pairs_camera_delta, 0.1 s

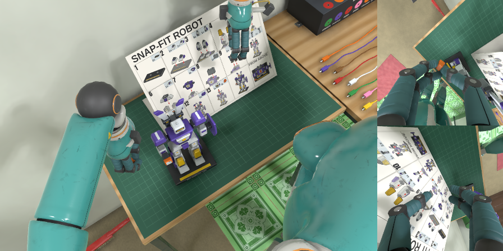R 122 -204 853, 3 58 81, 14 80 -58, 34, tips 0 -26 146, 12 25 147, -12 25 146. L -127 79 741, 11 50 86, 17 -86 48, 0, tips 0 9 145, 12 -11 148, -12 -3 144. Base. Camera 898, -12 -47 -88

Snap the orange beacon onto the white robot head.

R: position x=+0 y=+0 z=+0 grip=-1 thumb thumb_x=+0 thumb_y=+1 thumb_z=-1 index index_x=+0 index_y=+0 index_z=+0 middle middle_x=+0 middle_y=+0 middle_z=+0 | L: position x=+18 y=-40 z=-35 rotation rx=+0.8 ry=+3.9 rz=+7.6 thumb thumb_x=+0 thumb_y=-7 thumb_z=-3 index index_x=+0 index_y=+12 index_z=-5 middle middle_x=+0 middle_y=+0 middle_z=+0 | base forward=+0 left=+0 turn_left=+0.0
